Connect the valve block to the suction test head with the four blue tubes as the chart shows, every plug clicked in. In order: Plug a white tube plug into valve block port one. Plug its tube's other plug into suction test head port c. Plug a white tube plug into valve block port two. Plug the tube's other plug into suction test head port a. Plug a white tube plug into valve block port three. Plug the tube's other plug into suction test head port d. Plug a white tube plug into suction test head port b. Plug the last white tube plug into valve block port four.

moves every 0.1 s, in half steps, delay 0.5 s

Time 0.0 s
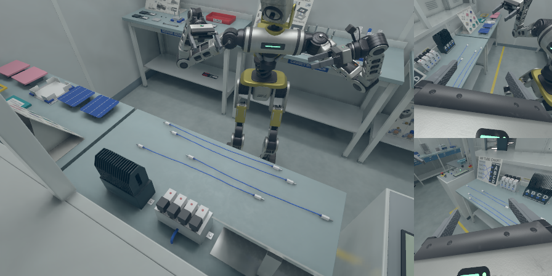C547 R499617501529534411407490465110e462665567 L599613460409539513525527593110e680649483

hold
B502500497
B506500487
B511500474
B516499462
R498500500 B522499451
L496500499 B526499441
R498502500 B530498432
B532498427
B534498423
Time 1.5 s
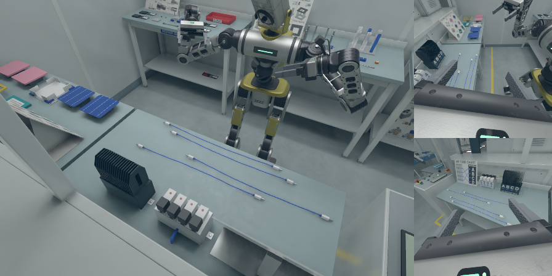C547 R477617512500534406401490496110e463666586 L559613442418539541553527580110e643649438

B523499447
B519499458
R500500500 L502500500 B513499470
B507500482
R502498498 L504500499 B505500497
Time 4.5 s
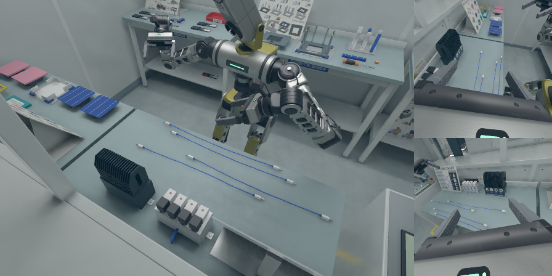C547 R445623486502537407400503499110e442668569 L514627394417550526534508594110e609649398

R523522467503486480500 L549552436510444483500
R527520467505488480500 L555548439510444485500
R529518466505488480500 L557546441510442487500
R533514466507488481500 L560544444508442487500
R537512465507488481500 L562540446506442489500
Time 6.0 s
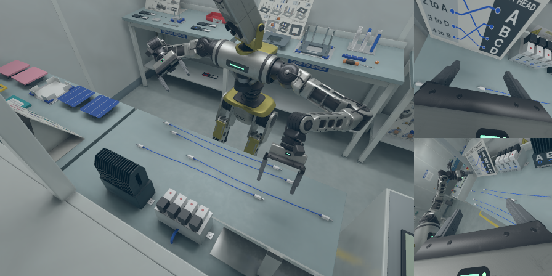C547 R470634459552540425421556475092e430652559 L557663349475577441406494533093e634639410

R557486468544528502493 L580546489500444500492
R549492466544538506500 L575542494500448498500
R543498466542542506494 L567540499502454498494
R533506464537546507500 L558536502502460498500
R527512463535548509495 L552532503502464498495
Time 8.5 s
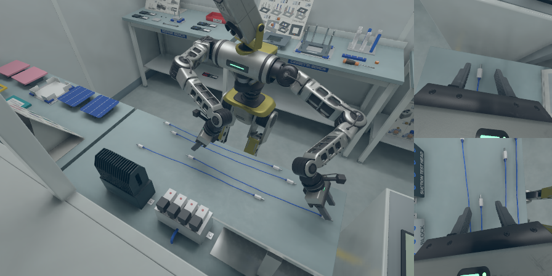C547 R482690418449582526543498590054e473624464 L609695345555576467448500414054e632647411

hold
hold
R500500500
R500504500500500500491 L500504500500498500491
R500512500 L500512502
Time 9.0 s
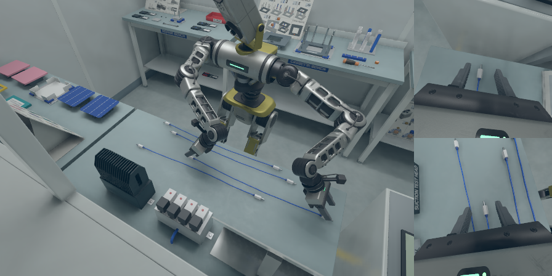C547 R478695418447579529548500587054e476629462 L609695345556576467449500414054e632647410

R500524500500500500488 L500524502500496502489
R498538502500502500500 L500538500500492502500
R498544502 L500544500500492500500
R500540500 L500540500
R500528500 L500528500
R500518500 L500518500
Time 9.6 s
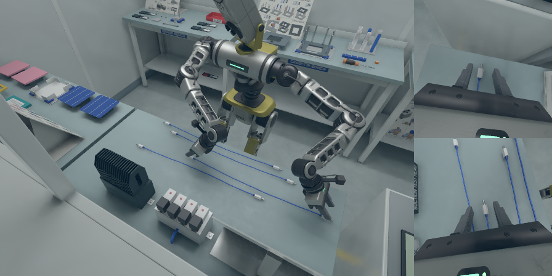C547 R478697418447579529548500588034e476631462 L609697345556577468451500413034e632648410

R500512500 L500512500
hold
hold
R500498500500500500466 L500498500500500500466
hold
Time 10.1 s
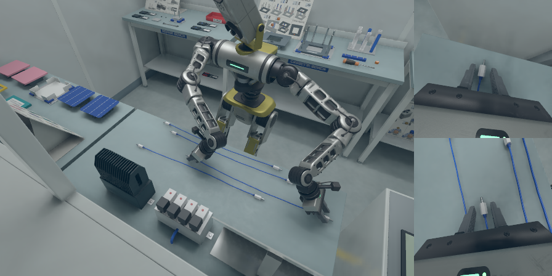C547 R478706418447579530549500587034e478636462 L609706345557577470454500411034e629652410

R500500500
hold
hold
hold
R498484500500498500500 L494482501500502500500
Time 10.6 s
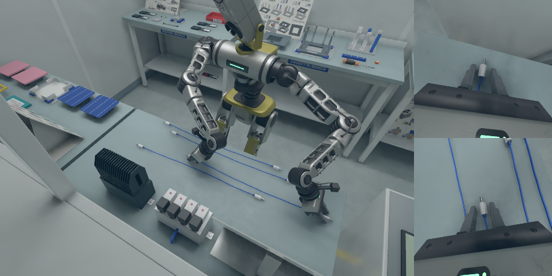C547 R478707418447579530549500587014e478637462 L609707345557577470454500411014e629653410

R492466497500494500500 L486466502500508500500
R484456496500482500500 L469458504500520500500
R477458495500470500500 L453460508500530500500
R469464492500464500500 L440464510500536500500
R465470491500462500500 L432470511500538500500
R461476491500462500500 L422478509500538500500
R457480488500462500500 L414482510500538500500
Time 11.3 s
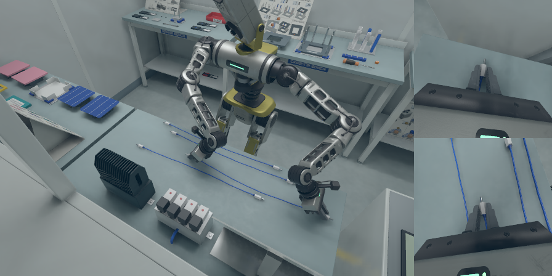C547 R477702417446579528546500589014e475632463 L607702345555577468450500413014e630650410

R453484487500462500500 L405484513500538500500
R451486487500462500500 L401486515500540500500
R447490487500462500500 L395490514500540500500
R448494485500462500500 L391492513500538500500
R446496482500462502500 L389496513500538500500
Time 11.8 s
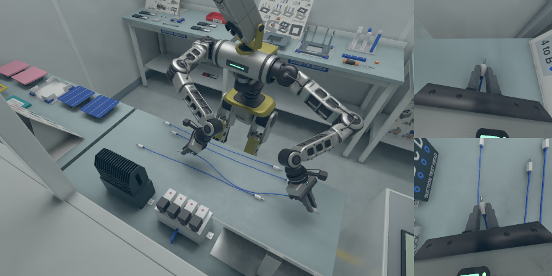C547 R468694415440579508514500599014e464622468 L589694348542577451424500435014e629651409

R446498482500462502500 L391498513500538500500
R446500482500462500500 L391502513500538502500e448516483
R446502482500462500500 L391504513500538502500
R448504483500462500500 L394504509500540500500
R450506481498462500500 L398506508500540500500
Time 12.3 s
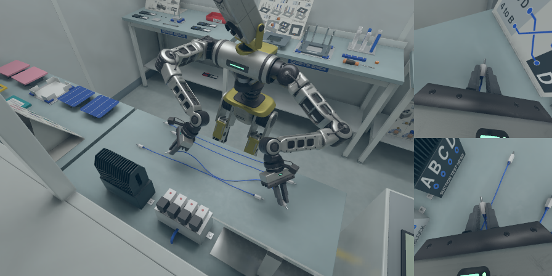C547 R455691412441579487479500598014e453617476 L561691352523577440406500465014e616658404

R452508481498462500500 L404508507500538502500
R456510482500462500500e474504529 L410512506500538502500
R460512480500462500500 L419512503500538502500
R465512479500464500500 L427514500500538500500
R468516481500466500500 L438516497500536500500
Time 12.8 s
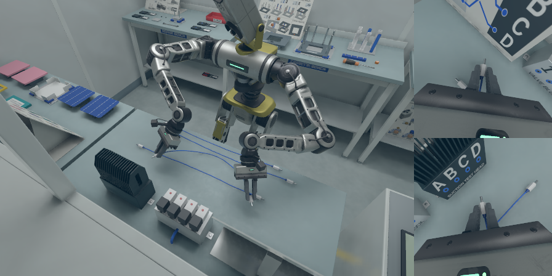C547 R439692406449579465443500582014e442617485 L530691355498577436400501504014e602663400

R472516482500468500500 L448516493500534502500
R478516483500476500500 L463516491500524502500
R484514484498486500500 L477514491500514500500
R493508489 L489508494
hold
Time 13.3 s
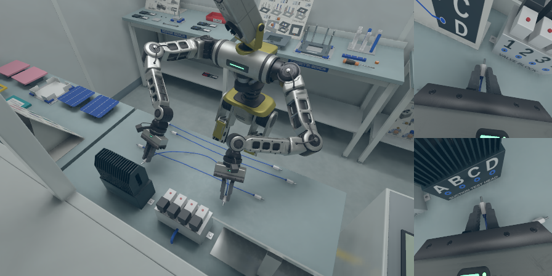C547 R430695402462579452421500561014e436619492 L511695356478577440406500535014e593664399

hold
hold
R493500491 L495502489
R488500482502500500500 L491502481
R489502478 L489500478
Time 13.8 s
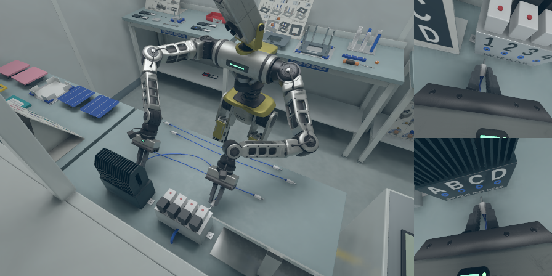C547 R425698398470579446413500549014e436623492 L503698354469577444413500549014e591664399

R491500481 L490498483
R492500485 L490498484
R492500487 L492500487
R493500489 L493500489
R495498489 L495500491
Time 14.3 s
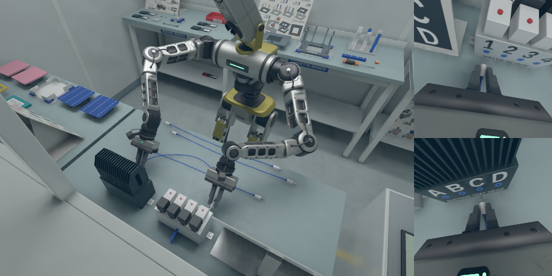C547 R424698396470579447413500549014e437624490 L502698352469577444413500549014e589664399

R495500491 L497500492
hold
L499500496498500502500
hold
hold
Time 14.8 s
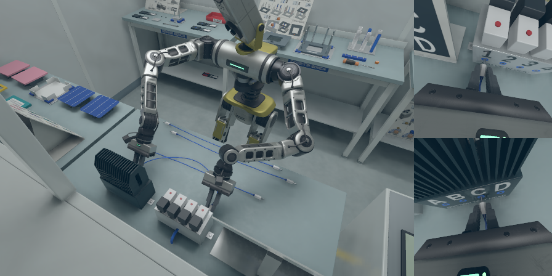C547 R422698392470579447413500549014e439626488 L500698348469577444413500549014e586664399

R497500494 L495500491
R494500487 L494500485
R490500483 L490500483
R490500483 L491500481
R489500480 L489498478
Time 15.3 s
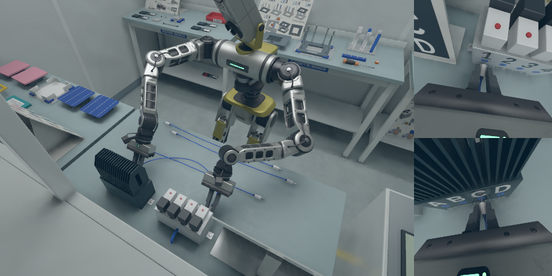C547 R422698392470579447413500549014e439627487 L500698348469576444413500549014e586664399

R489500478 L489498478
R491500481 L490498483
R492500485
hold
hold
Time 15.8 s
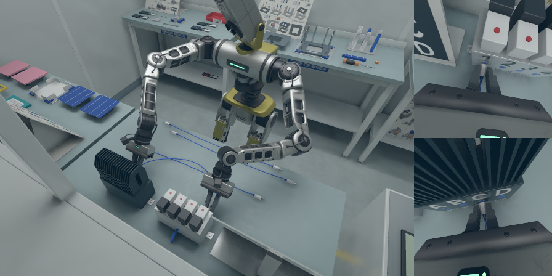C547 R421698390470580448413500549014e440628485 L499698346469577444413500549014e584663399

R497500494 L497498494
R502500502 L502500502
R503500505
L502498502
L502498502
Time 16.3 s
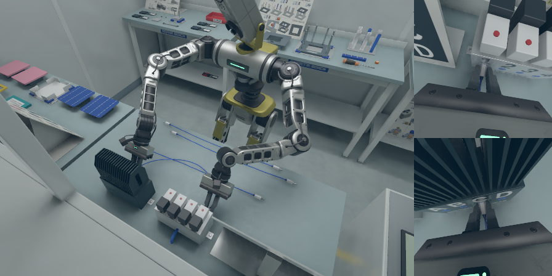C547 R420698390471580448413499549014e441629485 L499698346469577444413500548014e583663399

hold
R500498500500500500500
hold
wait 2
R502498502500500500516 L501498504500500500516
hold
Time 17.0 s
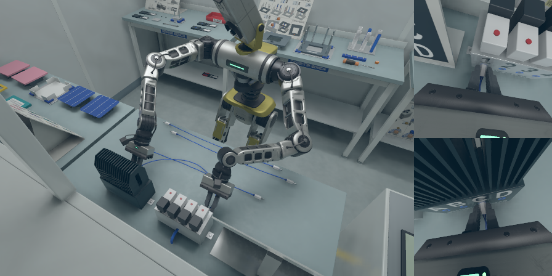C547 R420698390470579447413500549014e440628486 L499698346468576443413500549014e585664399

hold
hold
hold
R505490511500502500500 L507490509500498498500
R509478523500504500500 L516478518500494500500
R511470536500514500500 L527468526500484500500
